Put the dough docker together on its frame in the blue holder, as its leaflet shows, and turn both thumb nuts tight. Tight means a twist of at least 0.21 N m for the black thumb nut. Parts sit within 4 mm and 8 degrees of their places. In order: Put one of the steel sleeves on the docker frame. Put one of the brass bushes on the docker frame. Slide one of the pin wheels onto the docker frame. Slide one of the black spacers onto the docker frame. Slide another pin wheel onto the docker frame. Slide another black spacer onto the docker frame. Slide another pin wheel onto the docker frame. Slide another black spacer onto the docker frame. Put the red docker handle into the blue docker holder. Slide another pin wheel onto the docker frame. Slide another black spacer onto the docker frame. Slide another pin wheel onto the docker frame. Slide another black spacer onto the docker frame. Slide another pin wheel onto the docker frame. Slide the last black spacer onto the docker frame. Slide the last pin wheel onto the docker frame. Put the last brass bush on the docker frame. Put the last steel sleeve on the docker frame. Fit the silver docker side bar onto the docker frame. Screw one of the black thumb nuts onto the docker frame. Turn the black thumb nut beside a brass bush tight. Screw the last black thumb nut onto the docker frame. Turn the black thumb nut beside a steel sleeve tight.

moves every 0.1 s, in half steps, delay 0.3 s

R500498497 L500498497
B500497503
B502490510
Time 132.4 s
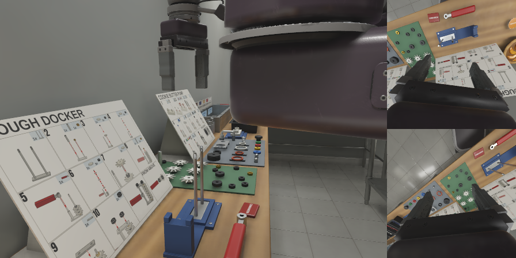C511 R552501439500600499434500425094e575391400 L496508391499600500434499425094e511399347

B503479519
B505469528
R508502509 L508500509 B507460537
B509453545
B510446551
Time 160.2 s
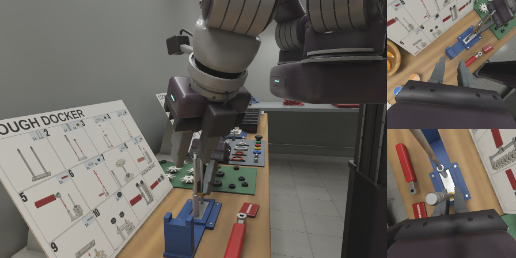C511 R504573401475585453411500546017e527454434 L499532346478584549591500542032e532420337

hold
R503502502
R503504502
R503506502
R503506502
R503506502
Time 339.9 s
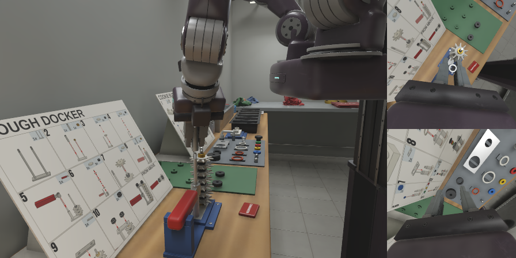C511 R514544518500600500589500546041e534421503 L501537390492585553599500515018e524421363

L501502498
L502504497
L502506497
L501508498
L501508498
L503508500
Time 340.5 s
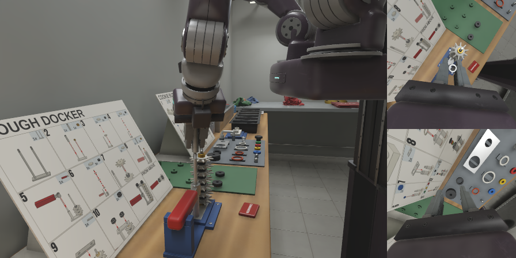C511 R514544518500600500589500546041e534421503 L501538389492584553599500515018e524422363

L503504500499500502500
hold
L501498498
hold
L501502498
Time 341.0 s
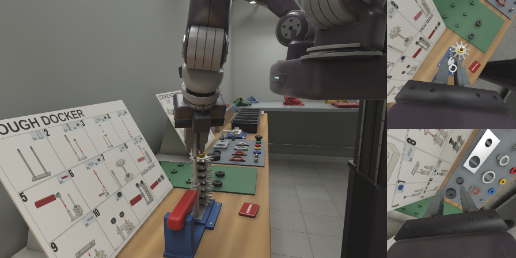C511 R514544518500600500589500546041e534421503 L501540389492585553599500515018e523424363

L501516498
L501534498
L503550500
L504556498
L502548497
L502534497
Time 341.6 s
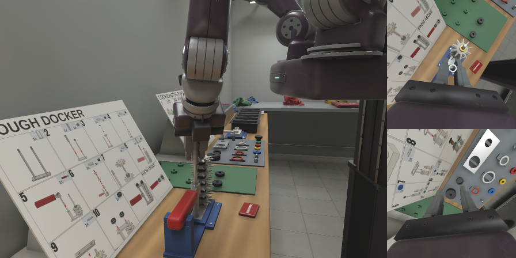C511 R514544518500600500589500546041e534421503 L501545389492585553599500515018e521428362

L502520497
L502510497
hold
hold
hold
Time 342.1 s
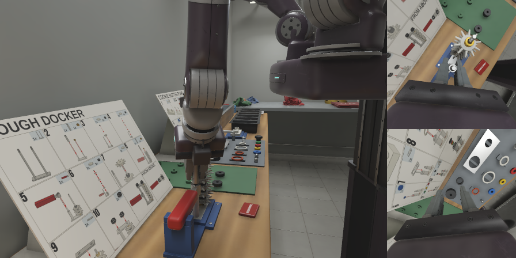C511 R514544518500600500589500546041e534421503 L501556389492585553599500515018e518438361

L502500497500500500511
hold
L501498498
hold
L505488491
L507472472
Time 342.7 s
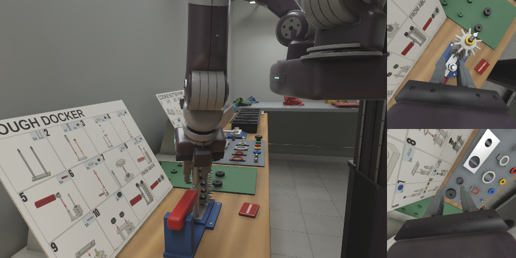C511 R514544518500600500589500546041e534421503 L501556389492585552599500515029e518439361

L507458452
L507448432
L504462417497500498503
L498490409488498496500
L491510404482496496504
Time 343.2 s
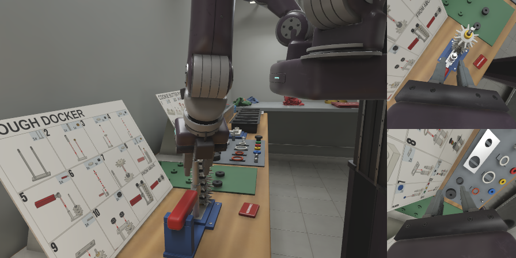C511 R514544518500600500589500546041e534421503 L502549382491585553599501515029e520434357

L488518402482496496500
L490522403482496496500
L491522401482496496500
L491522401482496496504
L488522402481496495500
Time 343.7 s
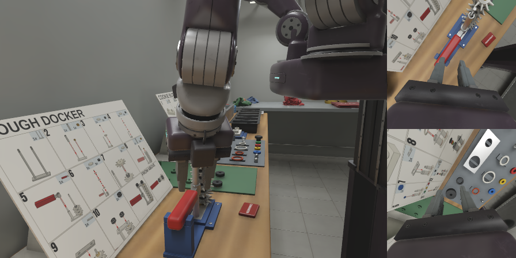C511 R514544518500600500589500546041e534421503 L500549356492590543598500518033e522430344

L488522402481496495500
L488522402482496496500
L488520402482496496504
L488520402481494498500
L488520402481494498500
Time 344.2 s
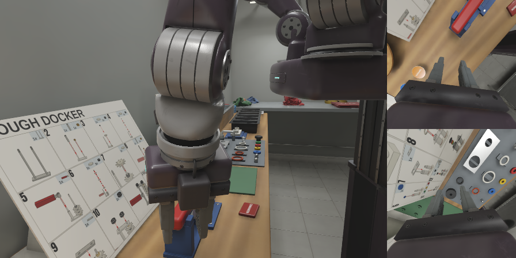C511 R514544518500600500589500546041e534421503 L497555329494596528598499522037e520435332

L490520403481496495500
L490522403481496495503
L488522402482496496500
L489522407482496496500
L492522420482496496500
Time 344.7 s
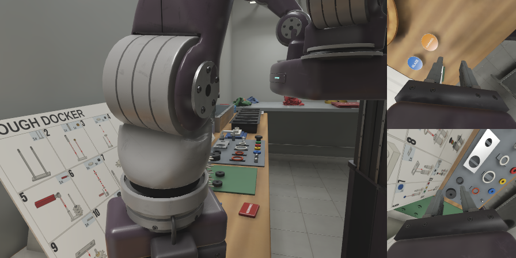C511 R514544518500600500589500546041e534421503 L493561302497599513597500526044e520444323

L494528442487498497500
L496534466
L498528486497498500503
L501514496
hold
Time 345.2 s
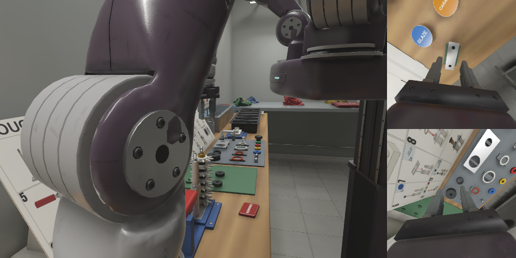C511 R514544518500600500589500546041e534421503 L490569281500600501596500529044e519457316

hold
hold
hold
hold
hold
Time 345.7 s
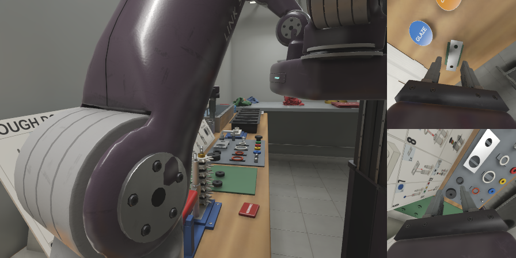C511 R514544518500600500589500546041e534421503 L490572280500600500595500530047e519461315

hold
L503496502
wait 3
L503516505
L505534509500498500500
L505538509
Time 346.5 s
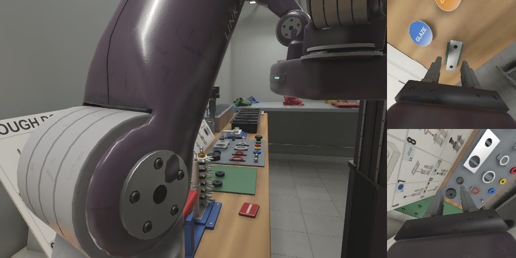C511 R514544518500600500589500546041e534421503 L490572280500600500595500530047e519461315

L505532504
L502520501
L502510501
hold
hold
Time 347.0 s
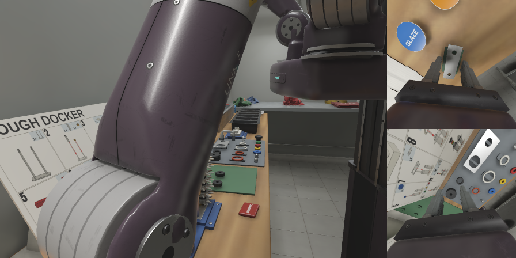C511 R514544518500600500589500546041e534421503 L491580282500600501595500531047e519468315

L502498501497500500460
L502498501498500499460
L502496501500500500460
L502496501502500501490
L503498500500500500490
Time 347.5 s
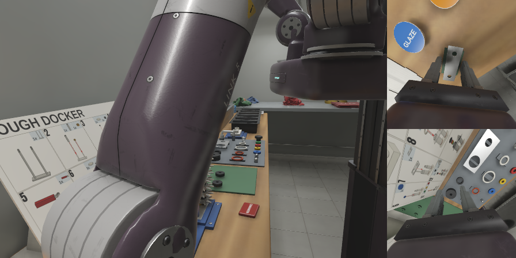C511 R514544518500600500589500546041e534421503 L491581282500600500595500530033e519469315

L503498500500500500490
hold
hold
hold
hold
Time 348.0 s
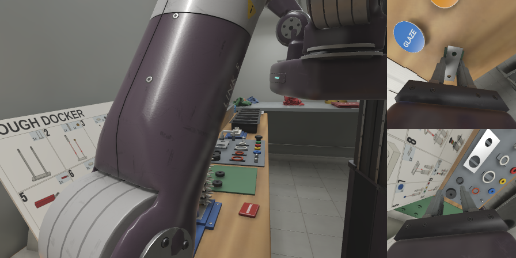C511 R514544518500600500589500546041e534421503 L491581282500600500595500530029e519469315

L503476502
L502454504
L503430515
L505416529500502500500
L508424555500510500500
L511442577501516498500
L512456591501520498500
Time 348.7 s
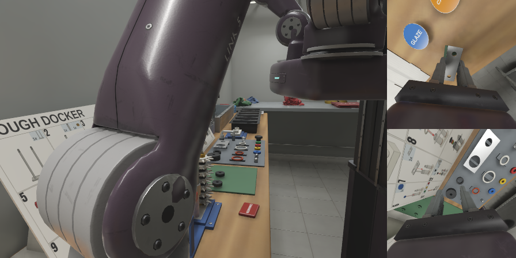C511 R514544518500600501589500546041e534421503 L491573283500600500595500530029e519460316

L512462598501520498500
L514464602501520498500
L514464602503520500500
L514464602503518500500
L514464602501518498500
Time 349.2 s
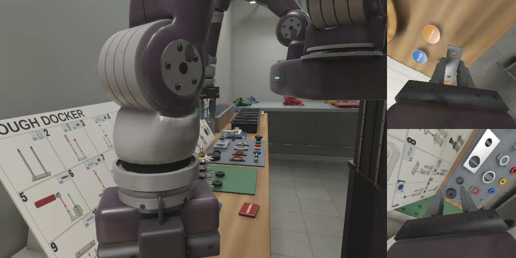C511 R514544518500600500589500546041e534421503 L493557303500600499599500517029e518439327

L512466601501520498500
L511466603503520500500
L513464604503520500500
L514464602503520500500
L513466600503520500500
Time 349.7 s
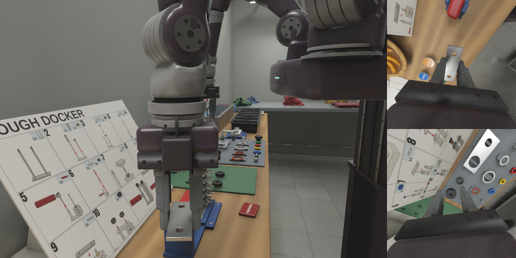C511 R514544518500600500589500546041e534421503 L496548331500600499600500498029e518425344

L512468601503518500500
L513472604503516500500
L514478605503514500500
L514486605503508500500
L512496601
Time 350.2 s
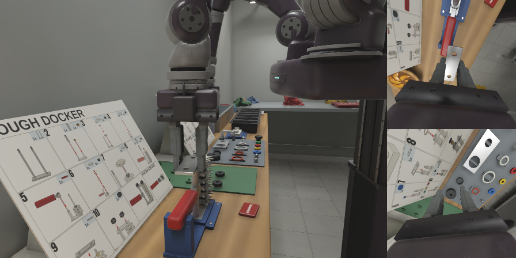C511 R514544518500600500589500546041e534421503 L499539359500600499598500480029e521415364

L511504583
L509512560
L504520534
L503526512
L503518502
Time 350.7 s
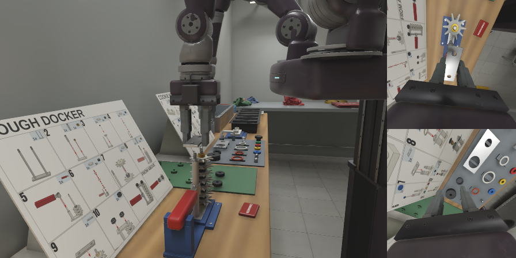C511 R514544518500600500589500546041e534421503 L502536385500600499597500474029e523413382

L503504500500502500500
hold
L503498500500500500500
L502500501
L503500510
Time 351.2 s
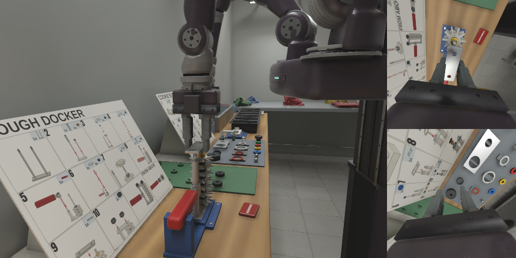C511 R514544518500600500589500546041e534421503 L502541390500600500596500473029e520417386

L504498518
L505500519
L503502515
L502502507
L502500501
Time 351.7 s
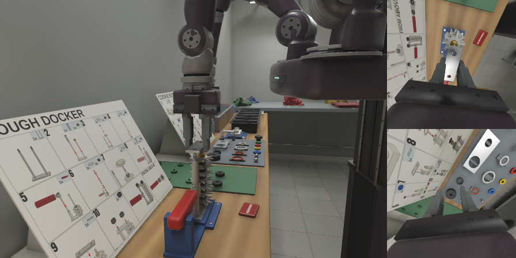C511 R514544518500600500589500546041e534421503 L502541392500600500596500473029e521417387

hold
hold
hold
hold
L502498497
hold
